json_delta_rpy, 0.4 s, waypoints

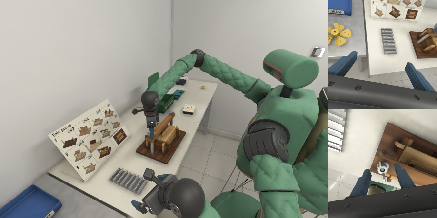R 601 304 181, 0 0 -100, 66 -75 0, 54. L 376 612 232, 73 -16 -66, -15 -99 8, 110. Base. Camera 139 871 753, 48 -72 -50, -83 -55 0

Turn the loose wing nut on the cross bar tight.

{"right": {"position": {"x": -38.3, "y": 6.3, "z": 8.5}, "rotation": {"roll": -0.1, "pitch": 0.1, "yaw": 1.4}}, "left": {"position": {"x": 0.2, "y": 0.1, "z": -0.2}, "rotation": {"roll": 0.0, "pitch": -0.1, "yaw": 0.0}}}
